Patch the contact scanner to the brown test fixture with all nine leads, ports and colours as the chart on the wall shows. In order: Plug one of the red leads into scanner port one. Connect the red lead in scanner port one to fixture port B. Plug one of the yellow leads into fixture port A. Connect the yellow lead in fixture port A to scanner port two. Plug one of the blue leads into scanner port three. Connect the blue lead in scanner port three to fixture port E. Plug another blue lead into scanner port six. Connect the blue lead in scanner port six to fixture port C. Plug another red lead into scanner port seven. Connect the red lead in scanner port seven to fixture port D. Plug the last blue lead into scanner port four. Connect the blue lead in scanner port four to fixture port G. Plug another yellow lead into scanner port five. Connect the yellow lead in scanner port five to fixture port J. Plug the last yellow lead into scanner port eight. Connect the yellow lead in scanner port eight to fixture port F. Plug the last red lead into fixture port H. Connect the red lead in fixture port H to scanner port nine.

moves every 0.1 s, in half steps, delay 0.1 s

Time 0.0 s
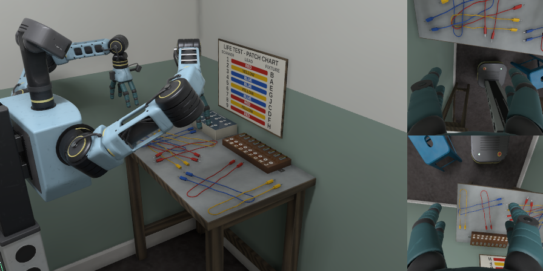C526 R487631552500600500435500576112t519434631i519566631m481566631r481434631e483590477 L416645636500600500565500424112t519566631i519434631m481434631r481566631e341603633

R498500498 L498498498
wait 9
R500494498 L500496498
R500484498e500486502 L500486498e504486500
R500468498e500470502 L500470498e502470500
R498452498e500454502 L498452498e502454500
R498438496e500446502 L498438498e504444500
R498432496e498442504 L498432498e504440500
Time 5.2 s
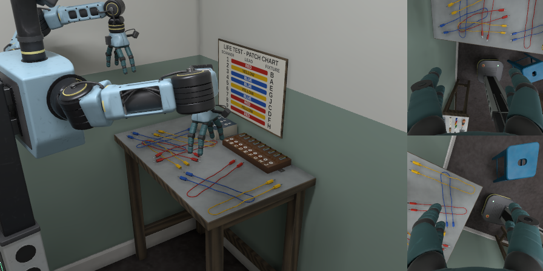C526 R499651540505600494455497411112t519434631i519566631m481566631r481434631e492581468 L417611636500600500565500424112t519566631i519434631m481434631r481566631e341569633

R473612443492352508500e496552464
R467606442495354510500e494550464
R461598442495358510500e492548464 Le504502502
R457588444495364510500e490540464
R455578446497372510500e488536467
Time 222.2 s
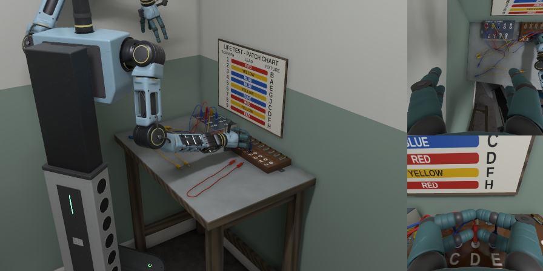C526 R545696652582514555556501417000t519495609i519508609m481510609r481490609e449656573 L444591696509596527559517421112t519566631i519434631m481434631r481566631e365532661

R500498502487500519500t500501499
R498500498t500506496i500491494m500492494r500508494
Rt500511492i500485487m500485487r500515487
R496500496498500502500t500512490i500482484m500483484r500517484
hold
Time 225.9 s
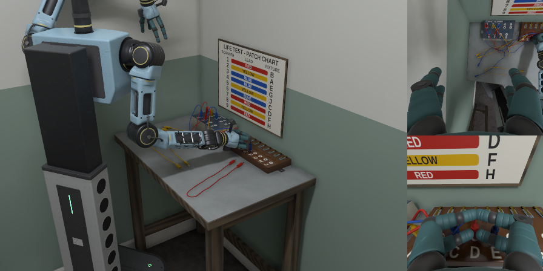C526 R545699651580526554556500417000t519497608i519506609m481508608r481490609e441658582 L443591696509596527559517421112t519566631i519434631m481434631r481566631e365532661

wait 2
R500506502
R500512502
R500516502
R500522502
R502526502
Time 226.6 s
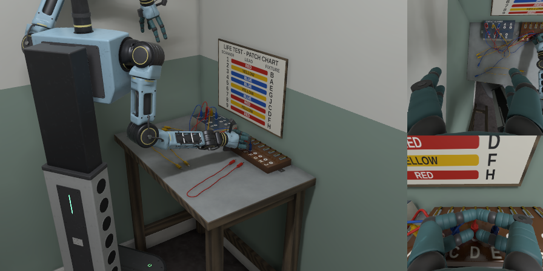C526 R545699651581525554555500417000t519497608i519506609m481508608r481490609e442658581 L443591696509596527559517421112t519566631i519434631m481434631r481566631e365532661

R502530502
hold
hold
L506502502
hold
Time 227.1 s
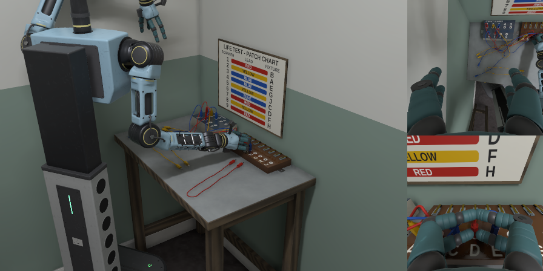C526 R544701651581525554555500417000t519497608i519506609m481508608r481490609e444658580 L442591696509596527559517421112t519566631i519434631m481434631r481566631e365532661

hold
R496516498500498502500i500483483m500485487r500516485
R488512493500496502500t500503495i500492490m500493493r500509491
R467496480502492502500t500489500i500507498m500506499r500495498
R442474465502488502500t500483501i500517500m500514502r500487501
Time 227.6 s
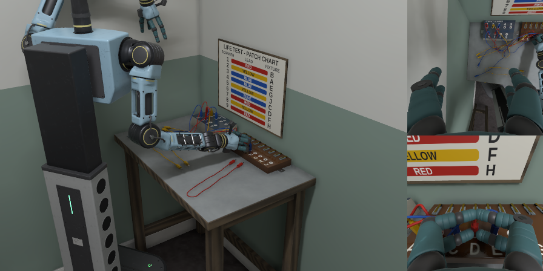C526 R544701651580526555556501417000t519495608i519506609m481509608r481490608e444658579 L443592696509596527559517421112t519566631i519434631m481434631r481566631e365532662

R416436462500476500500t500484501m500516502r500485502
R398402471496460496500t500486500m500511502r500489502
R390386500486442491500t500494500
R389388530477428485500t500498500
R393402560467418480500t500501500
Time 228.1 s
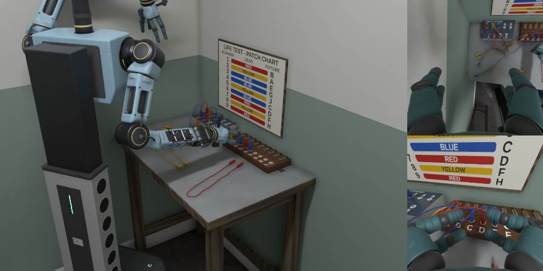C526 R527688646566528570574497432031t519476609i519522609m481523609r481477609e436650562 L443591696509596527559517421112t519566631i519434631m481434631r481566631e365532661

R396420575463412472500
R394440583458408464500
R392456588458406458500
R390472588460404452500
R390484584461402448500
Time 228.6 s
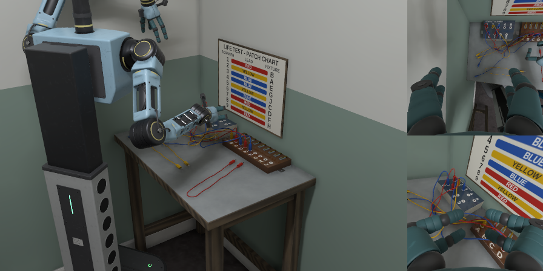C526 R506674662525541588594467489030t519477609i519523609m481523609r481477609e451643548 L444591696509596527559517421112t519566631i519434631m481434631r481566631e365532662

R390494578465400442500
R391500572469398436500
R393506564474396431500
R397510555478394427500e639464591
R400514545486392425500
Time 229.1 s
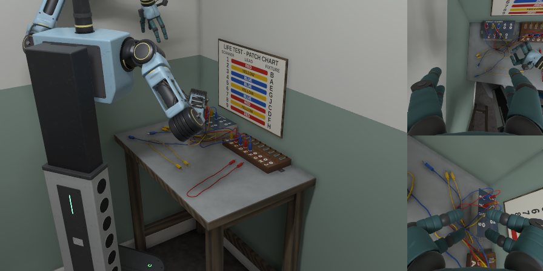C526 R483674677487558580556437554030t519477609i519523609m481523609r481477609e482638555 L444591696509596527559517421112t519566631i519434631m481434631r481566631e365532661

R406518537492390422500
R411522531500388422500
R417522528504386424500
R425524528508384425500
R429524528510382429500e513512601
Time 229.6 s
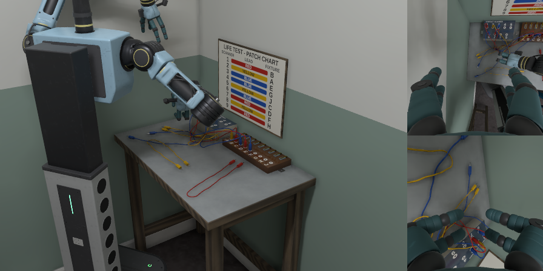C526 R465679685469573561469432566030t519477609i519523609m481523609r481477609e500634575 L444591696509596527559517421112t519566631i519434631m481434631r481566631e365531661

R435526527513380431500e503516600
R439526529515380435500
R443528531515380439500
R448528535515378441500
R452530536515378443500
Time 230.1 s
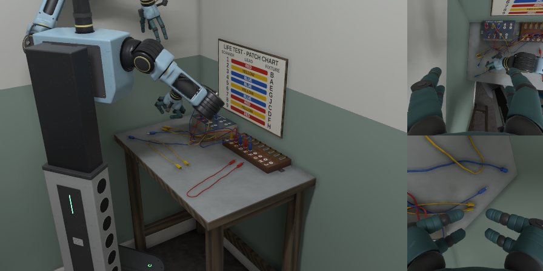C526 R453685690464584540409458506030t519477609i519523609m481523609r481477609e501637595 L444591696509596527559517421112t519566631i519434631m481434631r481566631e365531661

R454530538513376445500
R456534538511376449500
R456536540510374451500
R458538540508374454500
R462542538506374454500
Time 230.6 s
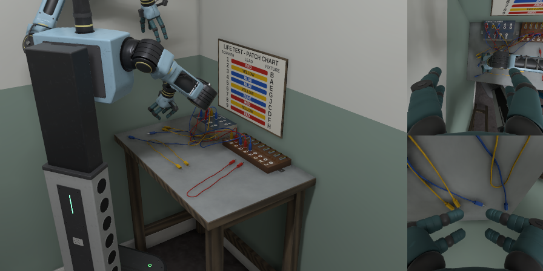C526 R444693698471594518431492428030t519477609i519523609m481523609r481477609e495636617 L444591696509596527559517421112t519566631i519434631m481434631r481566631e365531661

R468546532502378456500
R473550525498384458500
R481544517496406464500
R488534509495430474500
R494520504497460484500
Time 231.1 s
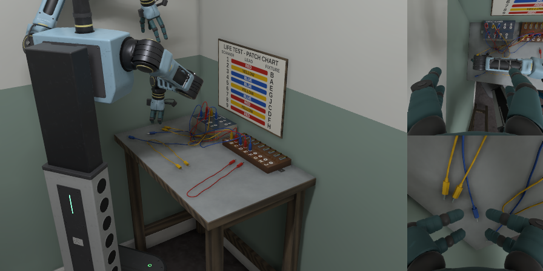C526 R439703703491600501502502400030t519477609i519523609m481523609r481477609e482632637 L444592696509596527559517421112t519566631i519434631m481434631r481566631e365531661

R496508500500480492500
hold
hold
hold
R502524500500498500500t500505500i500495500m500495500r500505500
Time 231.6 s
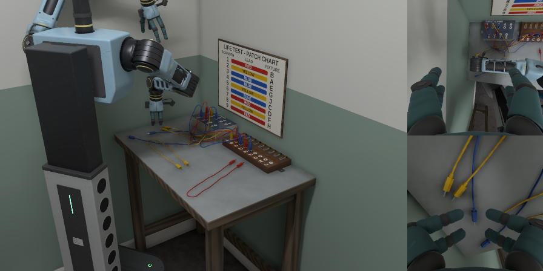C526 R438704704496600500515500401030t519477609i519523609m481523609r481477609e479631640 L444591696509596527559517421112t519566631i519434631m481434631r481566631e365531661

R504550502500496500500
R506566504500494500500t500505500i500495500m500495500r500505500
R504562504500494500500t500505500i500495500m500495500r500505500
R504548502t500505500i500495500m500495500r500505500
R500532500t500505500i500495500m500495500r500505500
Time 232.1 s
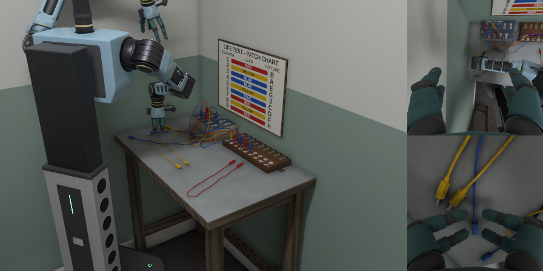C526 R439714705496600499518500402017t519483609i519517609m481517609r481483609e475633640 L444591696509596527559517421112t519566631i519434631m481434631r481566631e365531661

R500518498t500505500i500495500m500495500r500505500
Rt500505500i500495500m500495500r500505500
Rt500505500i500495500m500495500r500505500
Rt500505500i500495500m500495500r500505500
Rt500505500i500495500m500500501r500499500
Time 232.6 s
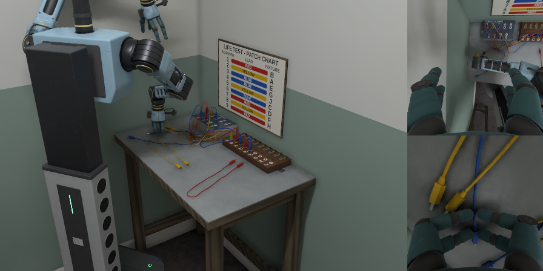C526 R440718705496600499519500402003t519491609i519510609m481510609r481489609e472634641 L444591696509596527559517421112t519566631i519434631m481434631r481566631e365531661

Rt500502501i500497500m500499500r500501500
Rt500502498i500496497m500495497r500506497
Rt500502498i500496497m500494497
Rm500494497
hold
Ri500496497r500506496
Rt500502498m500494496r500507496
R500490498t500503498i500495496m500493495
R500478498i500494496m500492495r500508495
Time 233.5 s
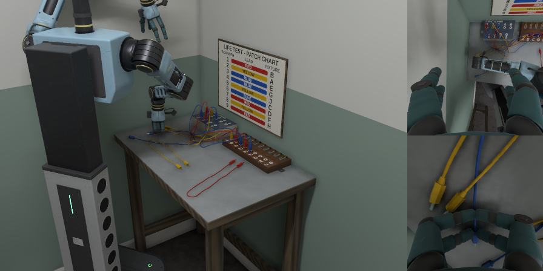C526 R440717705496600499519500402000t519494608i519506608m481509609r481490609e472634641 L444591696509596527559517421112t519566631i519434631m481434631r481566631e365531661

R500462500t500503498i500494496
R498452500t500504497i500494495m500491494r500509494
R500460498i500493495m500490493r500510493
R498476498t500501499i500497498m500495496r500505496
Rt500499500i500500499m500496498r500504498
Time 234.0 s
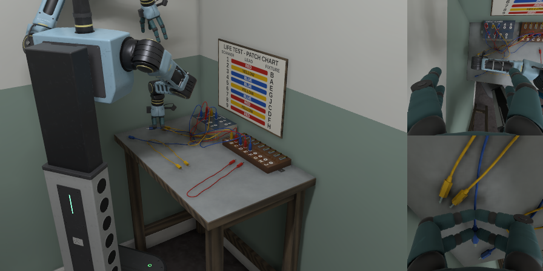C526 R440711705496600500519500402000t519494608i519506608m481509610r481490610e476633640 L444591696509596527559517421112t519566631i519434631m481434631r481566631e365531661

hold
Ri500500499
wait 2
R500516498t500501500i500499499
R500532498
R498540498i500498499
